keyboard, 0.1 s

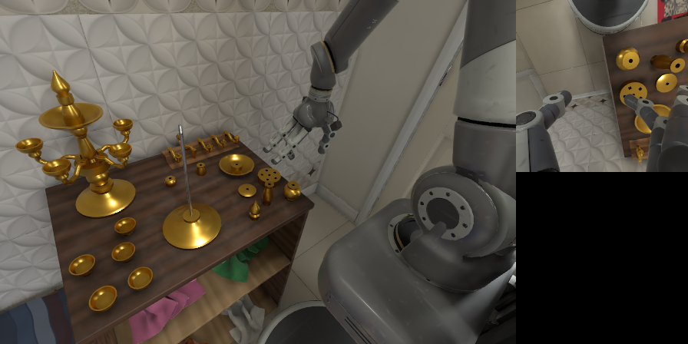R 186 437 652, 0 100 0, -92 0 -38, 88, tips 0 -63 176, 30 121 160, 0 48 178, -30 121 160. Base. Camera 571, 5 63 77, 100 -8 0

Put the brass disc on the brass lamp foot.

> a14 f5 s5 e2 x12 thumb 0 3 0 middle 0 -2 0
